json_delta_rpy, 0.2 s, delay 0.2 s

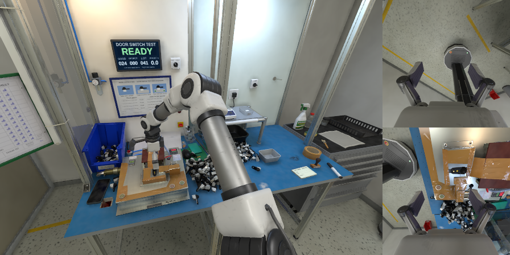R 572 -494 237, 0 0 -100, 70 -71 0, 96. L 563 247 329, 0 0 -100, 0 -100 0, 96. Camera 104 -78 758, 47 -74 -48, -84 -53 0

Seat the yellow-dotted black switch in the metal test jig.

{"right": {"position": {"x": 0.3, "y": 0.3, "z": 0.1}}, "left": {"position": {"x": 0.1, "y": 0.0, "z": 0.0}}}
